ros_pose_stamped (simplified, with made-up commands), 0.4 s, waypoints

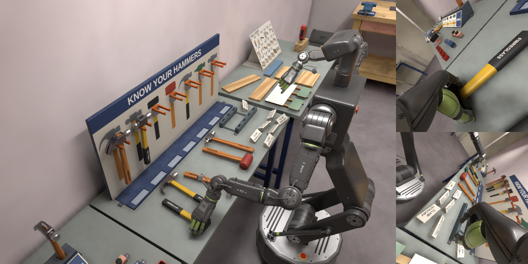R 356 -373 200, 35 0 -94, 0 100 0, 17, tips 15 25 124, 16 69 125, 6 44 75, -10 40 66, -21 39 60. L 361 616 16, -3 3 -100, -24 -97 -2, 66, tips 17 2 125, 22 -63 126, 4 -95 125, -12 -92 122, -28 -89 109. Base. Camera -79 1291 1186, 43 -66 -62, -85 -53 -2
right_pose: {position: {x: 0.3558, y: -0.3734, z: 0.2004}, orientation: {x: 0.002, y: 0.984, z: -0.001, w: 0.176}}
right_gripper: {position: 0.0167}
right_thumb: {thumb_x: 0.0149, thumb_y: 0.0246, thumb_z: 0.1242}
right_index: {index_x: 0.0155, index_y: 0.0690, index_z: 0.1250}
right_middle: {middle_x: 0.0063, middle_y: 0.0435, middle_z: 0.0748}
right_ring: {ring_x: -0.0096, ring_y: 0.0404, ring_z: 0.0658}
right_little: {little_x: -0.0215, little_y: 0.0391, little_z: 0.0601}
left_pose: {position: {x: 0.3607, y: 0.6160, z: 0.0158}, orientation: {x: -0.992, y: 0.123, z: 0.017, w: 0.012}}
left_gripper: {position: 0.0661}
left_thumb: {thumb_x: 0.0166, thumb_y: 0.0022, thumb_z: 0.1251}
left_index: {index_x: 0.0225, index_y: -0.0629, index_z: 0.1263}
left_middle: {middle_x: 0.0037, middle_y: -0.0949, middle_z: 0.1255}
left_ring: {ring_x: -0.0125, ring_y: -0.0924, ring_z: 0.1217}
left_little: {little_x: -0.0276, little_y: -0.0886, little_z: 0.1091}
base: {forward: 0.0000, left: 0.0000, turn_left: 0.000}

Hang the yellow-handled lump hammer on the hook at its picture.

right_pose: {position: {x: 0.3566, y: -0.3717, z: 0.2007}, orientation: {x: 0.002, y: 0.984, z: -0.001, w: 0.176}}
right_gripper: {position: 0.0165}
right_thumb: {thumb_x: 0.0150, thumb_y: 0.0245, thumb_z: 0.1242}
right_index: {index_x: 0.0154, index_y: 0.0692, index_z: 0.1250}
right_middle: {middle_x: 0.0062, middle_y: 0.0435, middle_z: 0.0748}
right_ring: {ring_x: -0.0096, ring_y: 0.0404, ring_z: 0.0652}
right_little: {little_x: -0.0213, little_y: 0.0391, little_z: 0.0602}
left_pose: {position: {x: 0.3623, y: 0.6175, z: 0.0505}, orientation: {x: -0.992, y: 0.127, z: 0.018, w: 0.010}}
left_gripper: {position: 0.0511}
left_thumb: {thumb_x: 0.0146, thumb_y: -0.0260, thumb_z: 0.1262}
left_index: {index_x: 0.0203, index_y: -0.0414, index_z: 0.1174}
left_middle: {middle_x: 0.0036, middle_y: -0.0852, middle_z: 0.1253}
left_ring: {ring_x: -0.0124, ring_y: -0.0858, ring_z: 0.1223}
left_little: {little_x: -0.0274, little_y: -0.0866, little_z: 0.1096}
